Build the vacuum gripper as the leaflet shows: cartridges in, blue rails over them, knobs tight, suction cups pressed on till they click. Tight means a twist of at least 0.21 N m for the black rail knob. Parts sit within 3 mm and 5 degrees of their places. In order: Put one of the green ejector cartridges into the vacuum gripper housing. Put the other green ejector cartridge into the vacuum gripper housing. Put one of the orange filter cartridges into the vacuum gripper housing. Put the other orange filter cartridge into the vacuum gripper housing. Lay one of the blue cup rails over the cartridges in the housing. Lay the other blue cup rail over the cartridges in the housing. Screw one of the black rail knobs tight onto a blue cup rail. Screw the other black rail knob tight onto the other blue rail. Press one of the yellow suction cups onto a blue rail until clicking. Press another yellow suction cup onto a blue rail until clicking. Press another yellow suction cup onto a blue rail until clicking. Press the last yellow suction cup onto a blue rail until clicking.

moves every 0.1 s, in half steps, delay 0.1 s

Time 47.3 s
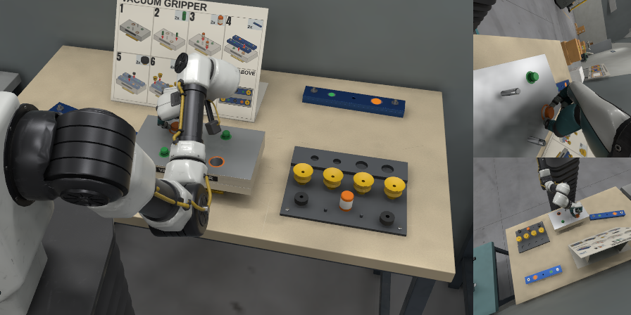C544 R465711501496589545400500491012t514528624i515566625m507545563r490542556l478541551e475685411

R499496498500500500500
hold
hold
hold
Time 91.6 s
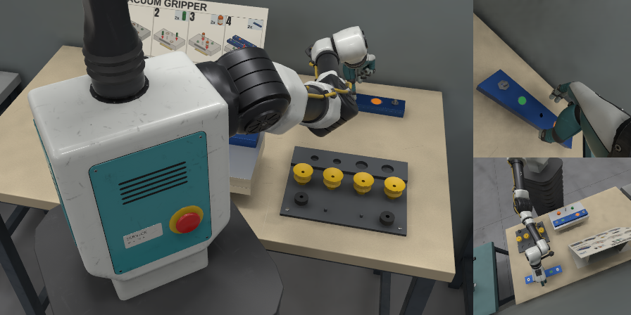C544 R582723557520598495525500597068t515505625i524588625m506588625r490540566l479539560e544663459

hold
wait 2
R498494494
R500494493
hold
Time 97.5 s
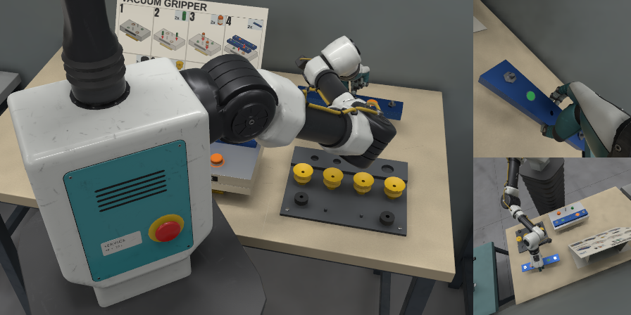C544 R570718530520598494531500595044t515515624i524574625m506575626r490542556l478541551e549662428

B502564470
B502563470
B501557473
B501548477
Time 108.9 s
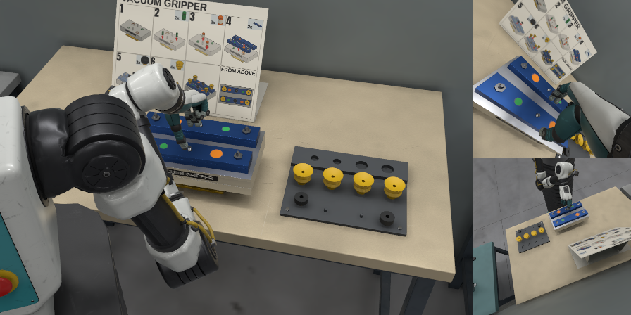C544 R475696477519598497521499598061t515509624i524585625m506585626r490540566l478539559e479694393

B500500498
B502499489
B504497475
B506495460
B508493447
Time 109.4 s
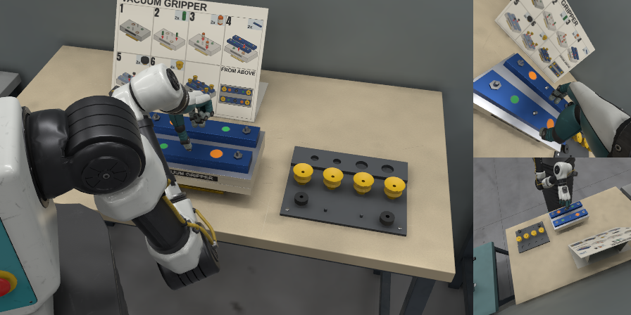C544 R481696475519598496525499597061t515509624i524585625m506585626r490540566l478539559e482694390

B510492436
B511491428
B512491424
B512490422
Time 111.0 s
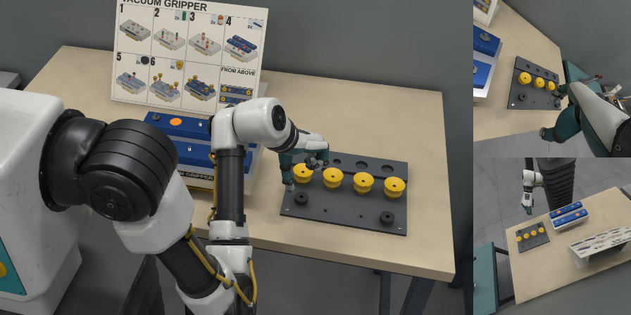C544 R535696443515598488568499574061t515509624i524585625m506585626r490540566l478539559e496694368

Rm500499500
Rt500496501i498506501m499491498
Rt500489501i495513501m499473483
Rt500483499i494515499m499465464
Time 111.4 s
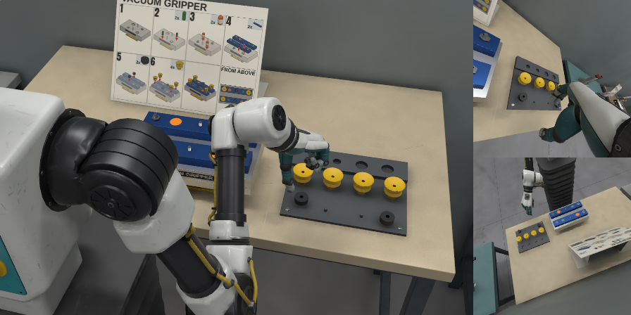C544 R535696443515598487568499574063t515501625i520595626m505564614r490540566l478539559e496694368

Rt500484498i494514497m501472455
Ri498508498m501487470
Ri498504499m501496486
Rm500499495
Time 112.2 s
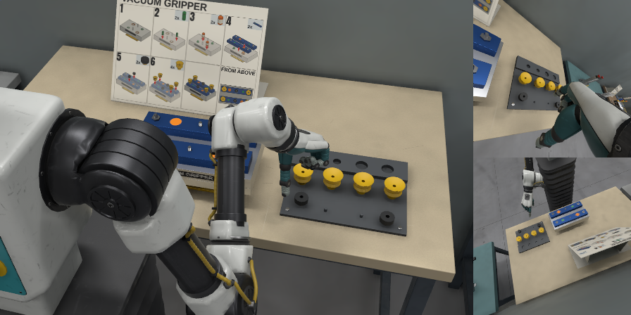C544 R535697444515598485565502576053t515502625i515595625m506543574r490540566l478539559e496694369

R513528520482474503500t500511500i500488500
R517534519481468505500t500510500i500489500
R520536520479466506500t500510500i500489500
R521538517480466507500t500504500i500496500
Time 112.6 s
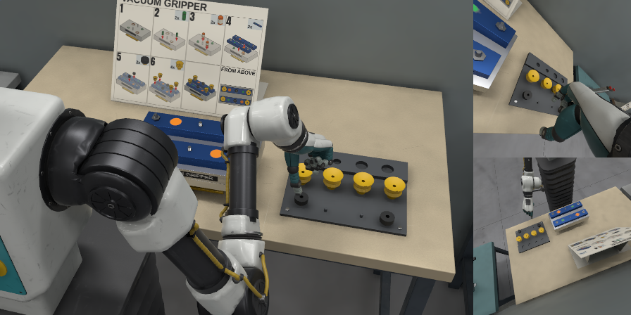C544 R539704447516596476549513586035t515512625i515582626m506543574r490540566l478539559e502691370

R522536516482466509500t500500499i500498500
R524536512483466508500t500501500i500498500
R526536511485466509500t501504499i501492499
R529534508486466511500t500502500i500498500
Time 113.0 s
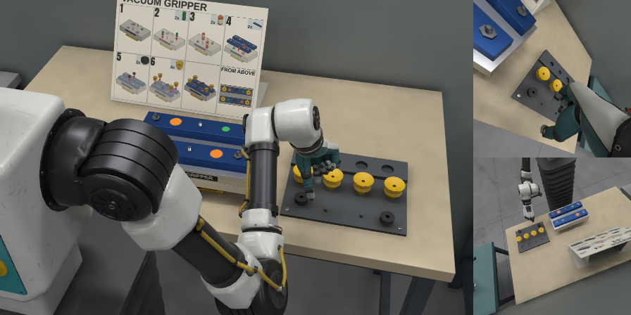C544 R544711449517593468527526592030t515515624i515577625m506543574r490540566l478539559e509688372

R532534506487466513500
R537534502488464514500
R540532500491464517500
R545528496493466518500
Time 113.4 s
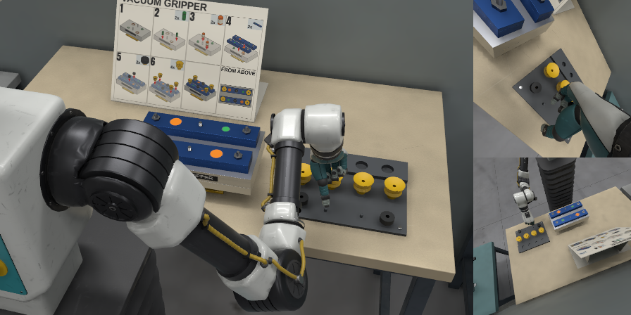C544 R551718450516592464502536593030t515516624i515578626m506543574r490540566l478539559e517683373

R548526493497466520500
R551522491503468520500
R557516489509468521500
R565510486516472521500
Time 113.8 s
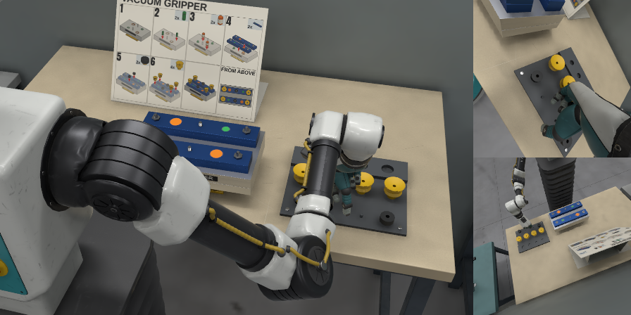C544 R561724449510594467476534591030t515516624i515578626m506543574r490540566l478539559e526675374

R569502485520474520500
R573494484526480518500
R576486487534484514500
R571486488536492510500
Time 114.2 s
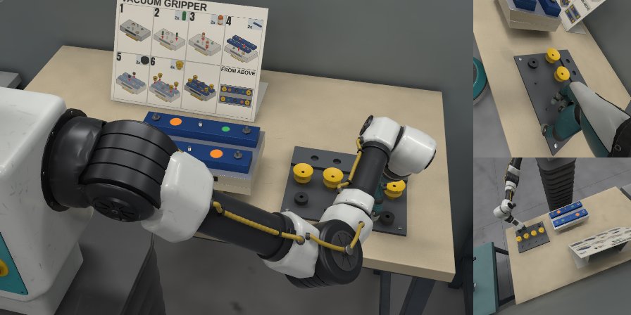C544 R576724447502599484460515590030t515516624i515578626m506543574r490540566l478539559e535666373

R559490488531496504500
R538498491521498501500
R516502495
R502502499
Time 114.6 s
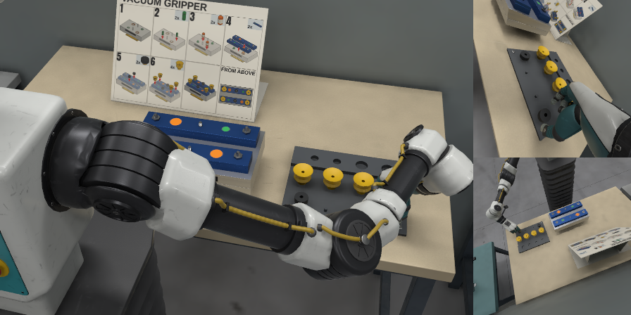C544 R585724446500600500457500591030t515516624i515578626m506543574r490540566l478539559e538661373

R494502499
hold
hold
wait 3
R498494497
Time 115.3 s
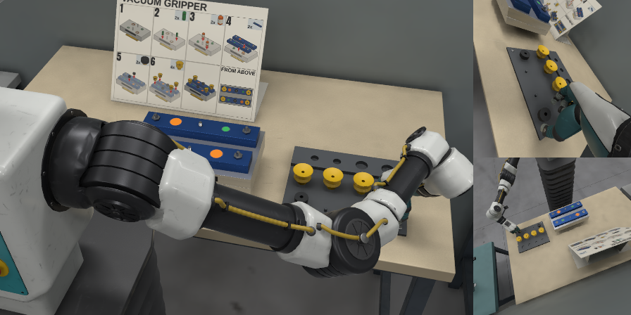C544 R584724446500600500457500591030t515516624i515578626m506543574r490540566l478539559e538661373

hold
hold
R496496498
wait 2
R496504501
R496512501500502500500t500504500i500494500
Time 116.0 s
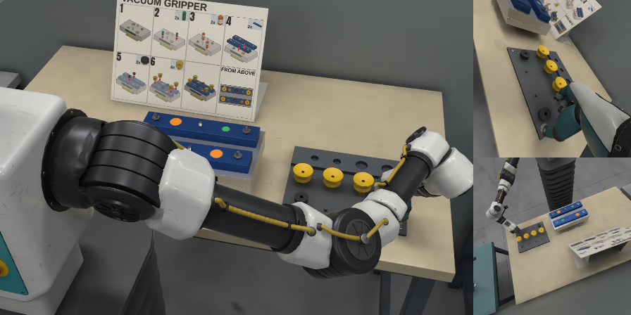C544 R585724445500600500457500590030t515516624i515578626m506543574r490540566l478539559e538661373

R494522502
R496524501t500504500i500494500
R494520499t500504500i500494500
R497508500t500504500i500494500
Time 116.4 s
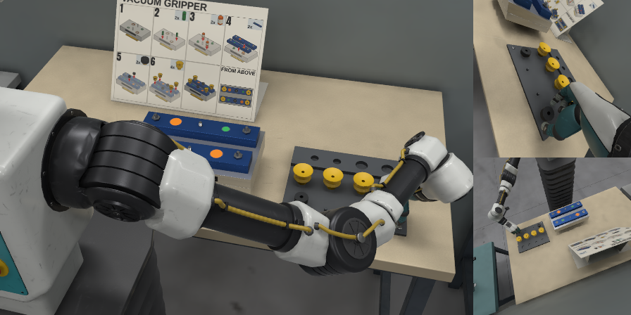C544 R584729446500600500458500591023t515520624i515572626m506543574r490540566l478539559e537663376

Rt500504500i500494500
Rt500504500i500494500
Rt500500499i500498500
Rt500504499i500494498
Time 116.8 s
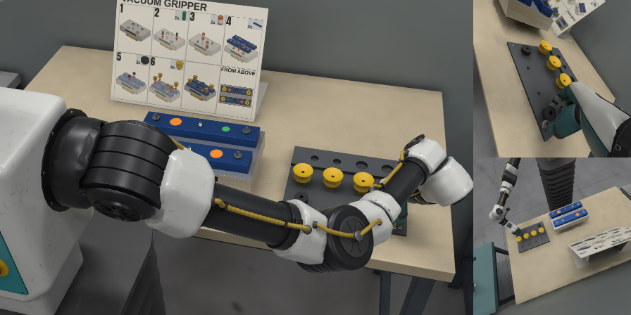C544 R584730446500600500458500591017t515523625i515567626m506543574r490540566l478539559e537663376

Rt501509498i501490497m500500497r500500497l501501498
Rt501513498i502489497
Rm500500497r500500497l501500497
Ri501489497m500500497r500500497l501500498
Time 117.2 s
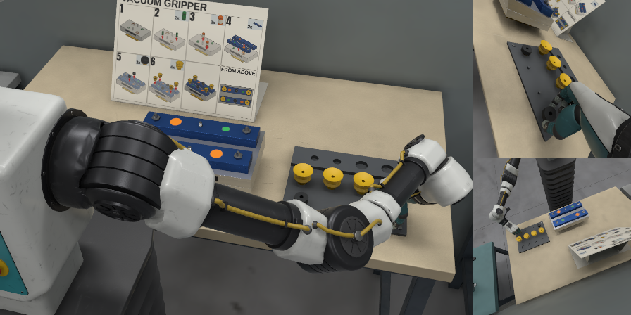C544 R584730446500600500458500591015t515524624i516565625m506543571r490540563l479540558e537663376

Rt501510498i500491497m500500497r500500497l500500498
Rt501506499i500494499m500500497r500500497l500500498
Rt501505499i501495499m500500497l500500498
Rt501506499i501494499r500501498l500501498
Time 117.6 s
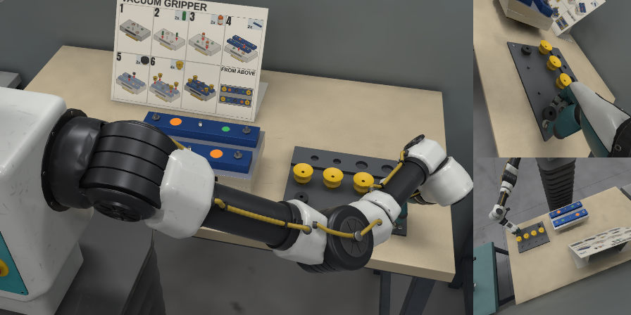C544 R584730446500600500458500591016t515524624i515566626m506543568r490540560l479539555e537663376

Ri501493498m500501498
Rl500501499
Rr500502499
Rt501507499
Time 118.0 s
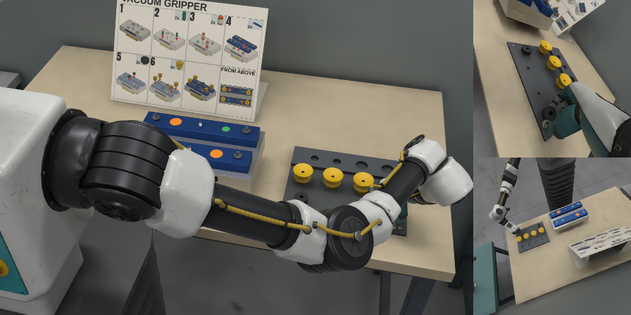C544 R584730446500600500458500591016t515523624i515565625m506544565r490542558l478541553e537663376

hold
hold
R496482498
R496462498
R498432497
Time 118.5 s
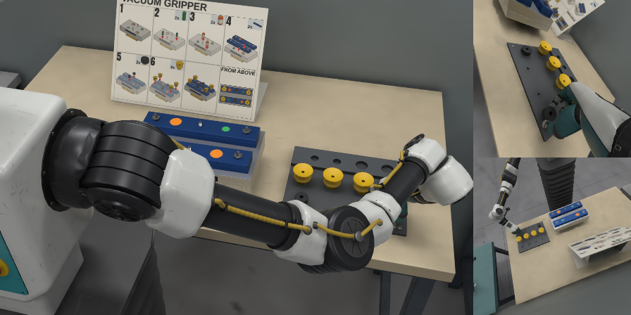C544 R584728446500600500458500591016t515523624i515565625m506544565r490542558l478541553e537662375

R497412500
R497410500
R496424498
R496452498
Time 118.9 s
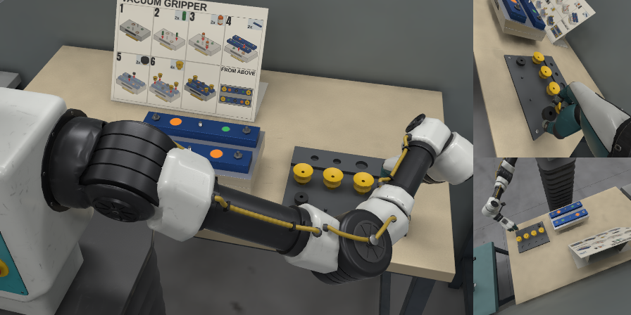C544 R584712446500600500458500591016t515523624i515565625m506544565r490542558l478541553e542656368

hold
hold
hold
R497496500
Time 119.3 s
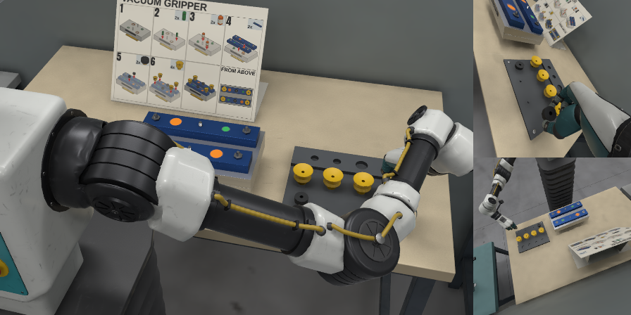C544 R584710446500600500458500591016t515523624i515565625m506544565r490542558l478541553e543655367

B500500501
B498501509
B495504525
B492506542
B490508556
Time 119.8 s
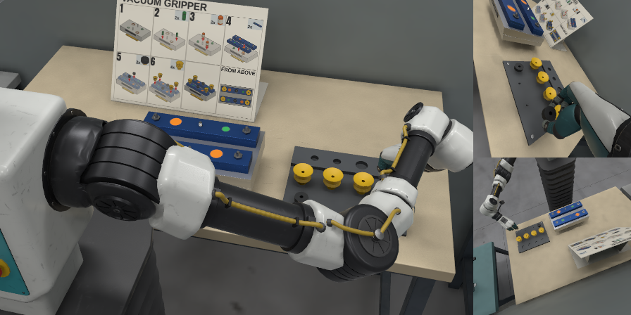C544 R580710452500600500454500589016t515523624i515565625m506544565r490542558l478541553e541655373

B488510565
B488510569
B488510567
B490508557
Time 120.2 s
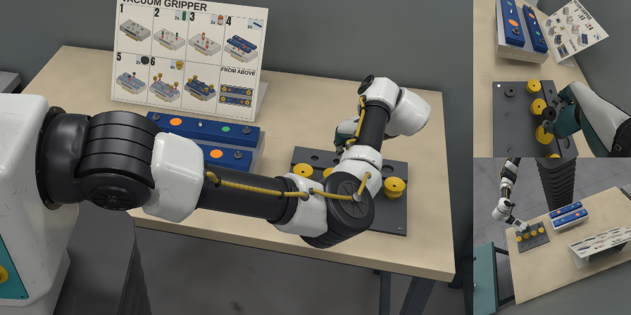C544 R554710478500600500437500577016t515523624i515565625m506544565r490542558l478541553e534655391

B492507544
B495504527
hold
hold
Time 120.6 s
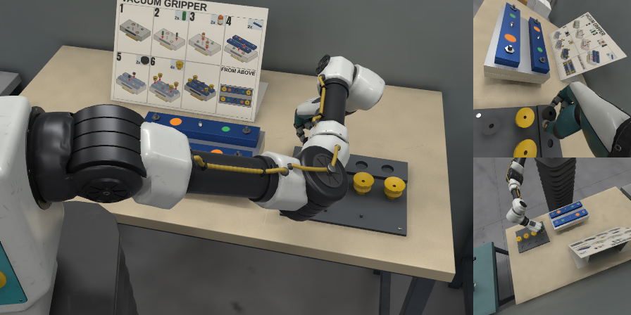C544 R542710487500600500430500572016t515523624i515565625m506544565r490542558l478541553e529655399

hold
hold
hold
R480474500500496500500
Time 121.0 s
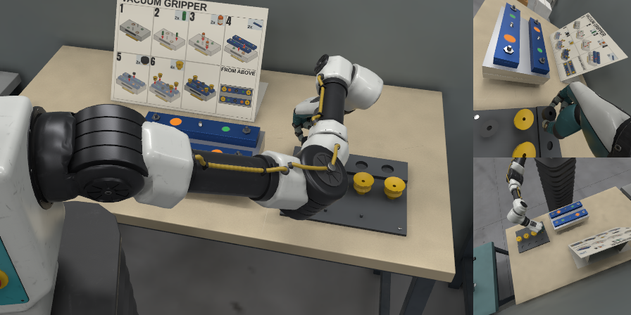C544 R542710487500600500430500572016t515523624i515565625m506544565r490542558l478541553e529655398

R462456504500494500500
R433442511500488500500
R410446514500482500500
R391452518500478500500
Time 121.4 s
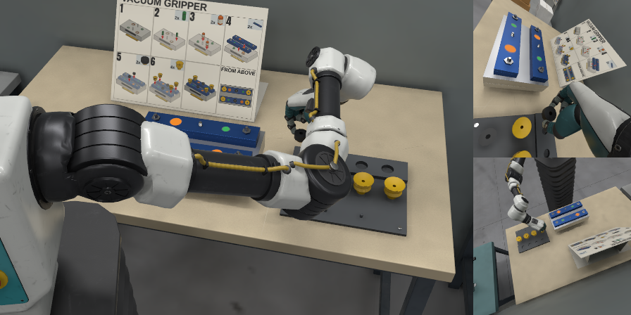C544 R534703488500600500426500568016t515523624i515565625m506544565r490542558l478541553e530655398

R386458519500478500500
R383466522500478500500
R385470521500478500500
R382476520500478500500
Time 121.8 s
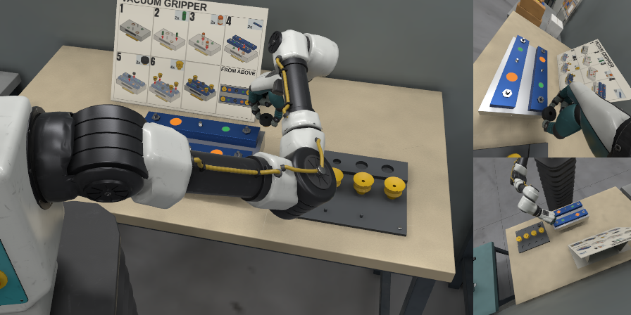C544 R509695493500600500416500554016t515523624i515565625m506544565r490542558l478541553e521662405

R382482520500476500500
R382492520498476501500
R386502519498478501500
R408516515500482500500
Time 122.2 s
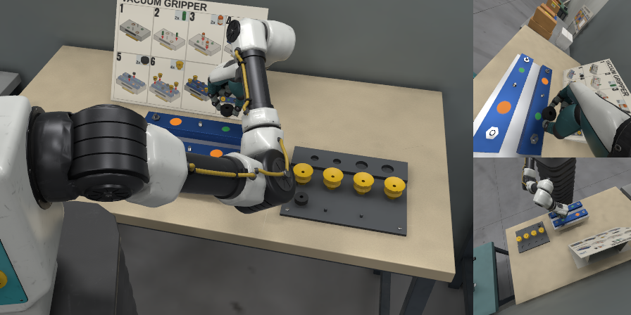C544 R490693497500600500409500542016t515523624i515565625m506544565r490542558l478541553e504671416

R437526510500488500500
R470524503
R489514499
hold
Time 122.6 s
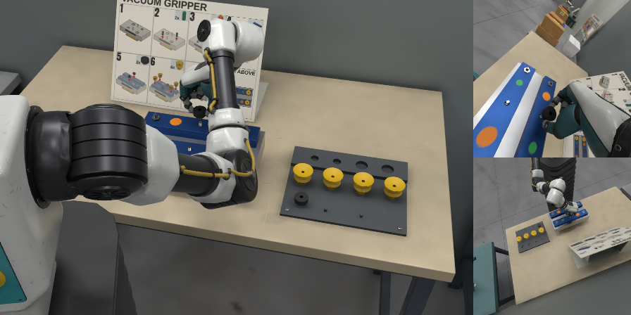C544 R479698499500600499407500536016t515523624i515565625m506544565r490542558l478541553e496675418

R500498497502500499500
hold
Rt502508499i500495499
hold
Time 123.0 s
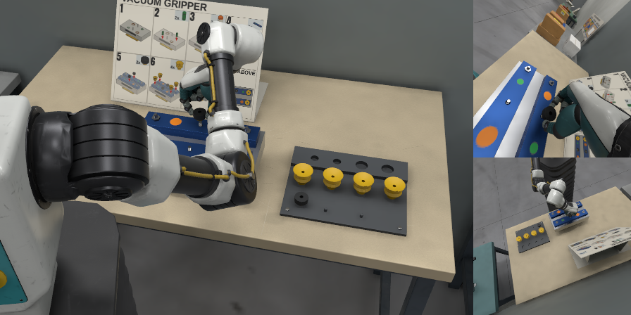C544 R479699499500600500407500536016t515523624i515565625m506544565r490542558l478541553e496675418

hold
hold
hold
hold
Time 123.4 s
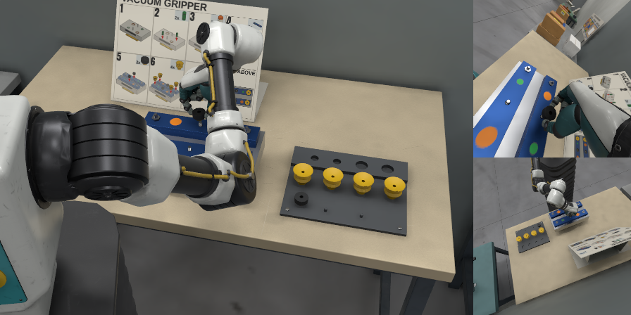C544 R479699499500600500407500536016t516524625i515566626m506544565r490542558l478541553e496675418

R499498498
R499504498498500501500t500506498i501493498
R499508498
R499510498
R499508498
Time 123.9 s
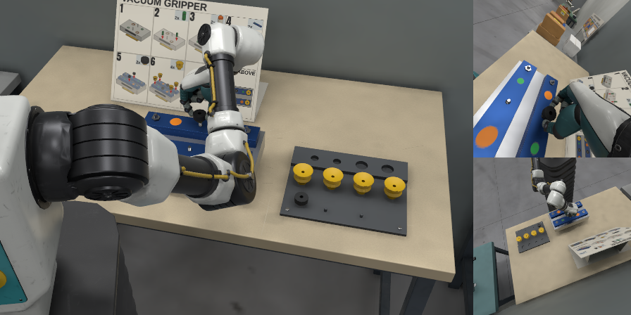C544 R479700499500600499407500536016t515524624i515565625m506544565r490542558l478541553e495675418

R499508498
R499508498
R498508497
hold
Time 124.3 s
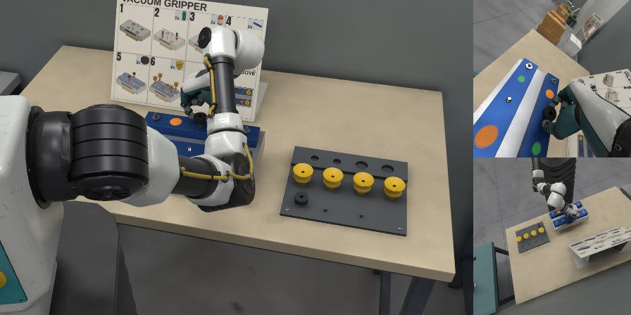C544 R479703499500600499407500536016t515524624i515565625m506544565r490542558l478541553e495675418

hold
Ri501495499
R500496493t500502500i500498500
R511492471t500499500i500501500
R523492455t500497500i500502500
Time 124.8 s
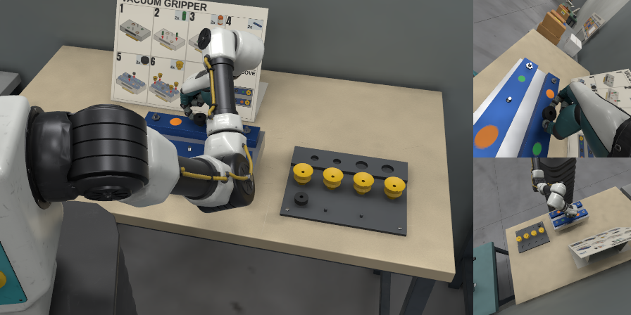C544 R480702498500600499407500536018t515524624i514569626m506544565r490542558l478541553e497676416

R525494473t500498500
R521494511t501500500
R520496540t500501500i501491499
R519496551t500501500i500488498
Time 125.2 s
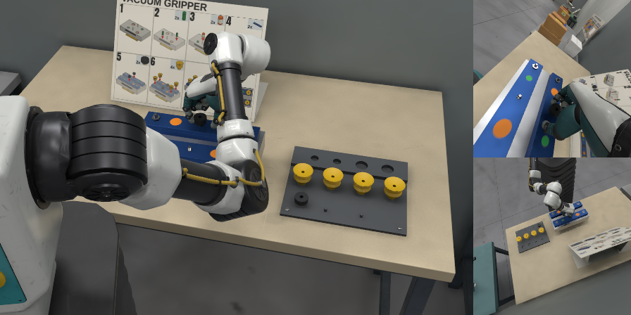C544 R482702496499600499406500535024t515522624i516579627m506544565r490542558l478541553e499674416

R487498548i500483497
R448498535i501483497
R440494501502500499500i500494499
R458492469i500505501m500501503r500500502l500499502
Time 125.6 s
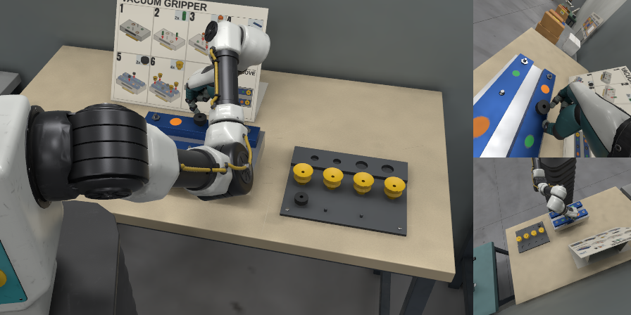C544 R479702504499600499407500536016t515523624i516563624m506544565r490542558l478541553e491674423

R474494450i500507501m500501504l501498503
R480496445t508504501
R512496450t513509500m500500502r500500502l500500502
R549496462t511513499
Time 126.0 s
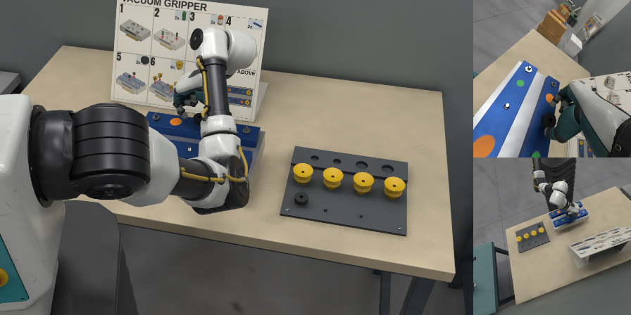C544 R475702496500600499406500535027t512515625i515570625m506545569r490542560l479539555e495678414

R558498496t503506499i499501500m500500502r500500502l500500501
R536500528t498500500m500500502r499500502l500500502
R520498545t497498501m500499504
R519498554r500500502l500500502
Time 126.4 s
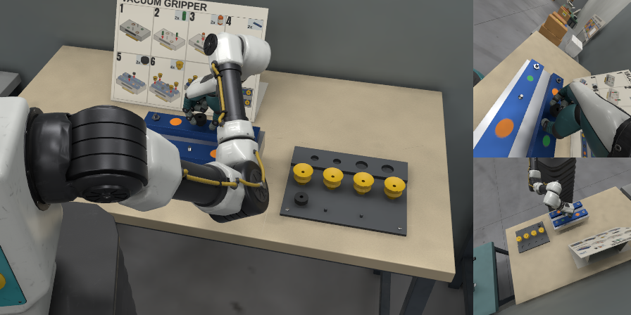C544 R482702495499600499406499535022t517524624i516578626m506545571r490542563l478539558e499674416

R487500548i499489499r500499501
R447498536i500488500r500499501
R437494500i500496500r500499501
R458492469i501500500
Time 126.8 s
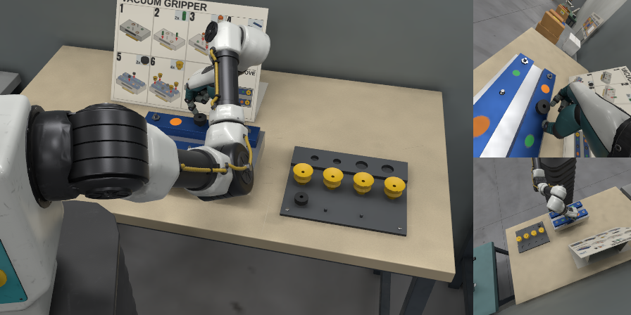C544 R479702504499600499407500536019t516523625i515569625m506544573r490541564l478539559e491674423

R475496448r500499501
R481496446i500502500r500499501
R512496450t511509500
R548496463t510512499
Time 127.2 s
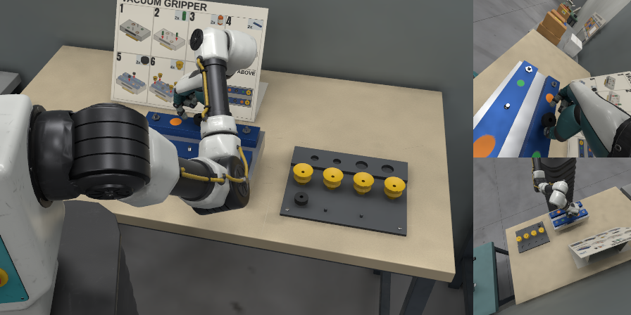C544 R476702495500600500406500535023t514519625i515571625m506544574r490540566l478539559e495678414

R556498495t504506499
R535500526t499500500m500500501
R520498545t497498500
R519498554i498495499
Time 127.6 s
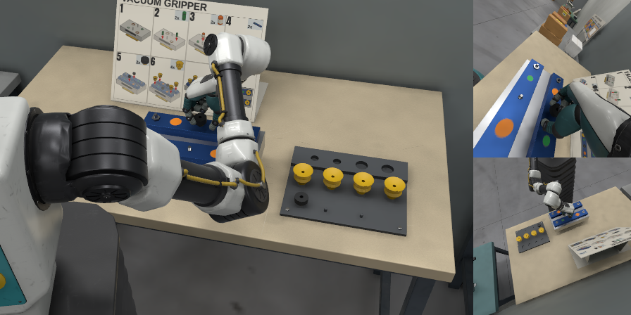C544 R482702495499600499406499535022t517524624i517578626m506544574r490540566l478539559e499674416

R487500548i499489499
R446498534i500488499
R437496500i500496500
R458492469i500501500
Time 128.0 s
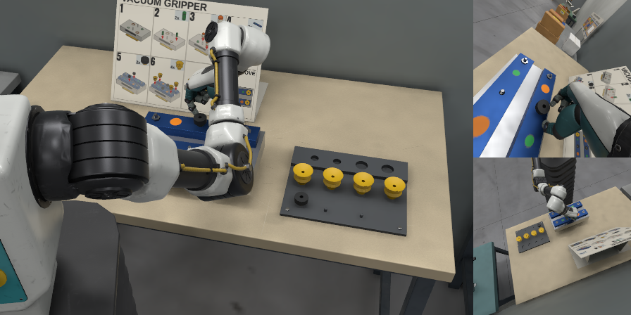C544 R479703504499600499407500536019t515522624i515569625m506544574r490540566l478539559e491674423

R475496448
R481496446t508504500
R514496449t512509500
R549496462t510513500
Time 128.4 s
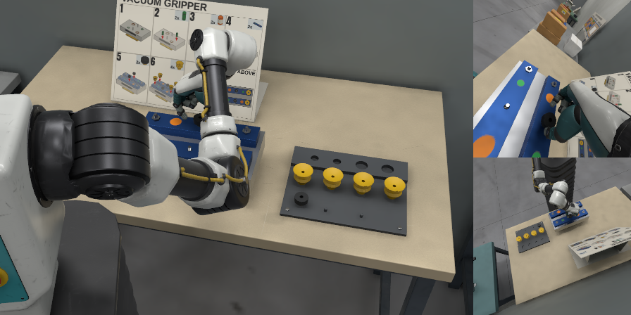C544 R476702495500600500406500535023t514519624i515571625m506544574r490540566l478539559e495678414

R556498495t503506500
R535500526t499500500l501500501
R520498545t497498500
R519498554
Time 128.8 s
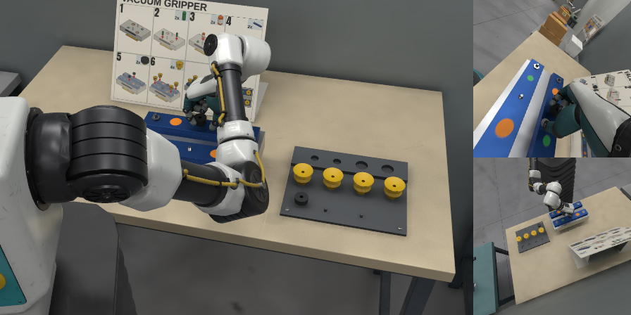C544 R482702495499600499406499535022t517524624i517578626m506544574r490540566l479539560e499674416

R488500550i499490499
R447498536i499488499
R437496500i500495500
R457492467i499500500
